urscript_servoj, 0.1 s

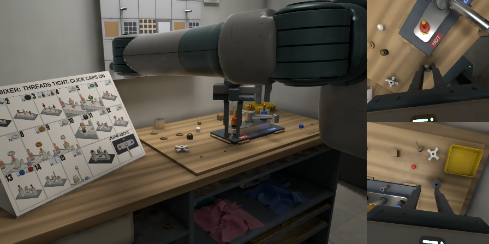R joints 87 44 -86 82 -93 91 -145, 691 -329 101, 0 0 -100, 7 -100 0, 45. L joints 85 17 -92 110 -96 88 -129, 506 -2 62, 0 0 -100, -66 -75 0, 25. Torso joints 659. Base. Camera -225 639 398, 81 -50 -29, -53 -85 0
servoj([1.5163, 0.7617, -1.5089, 1.4354, -1.6192, 1.5868, -2.5393]) # right
rq_move(165) # right
servoj([1.4809, 0.3041, -1.6034, 1.9262, -1.6743, 1.5441, -2.2436]) # left
rq_move(205) # left
set_torso([0.659])
set_base([0.000, 0.000, 0.0000])

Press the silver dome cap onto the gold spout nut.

servoj([1.5454, 0.2137, -1.5513, 1.8082, -1.5938, 1.5905, -2.2168]) # left
rq_move(254) # left
set_base([0.000, 0.000, 0.0006])
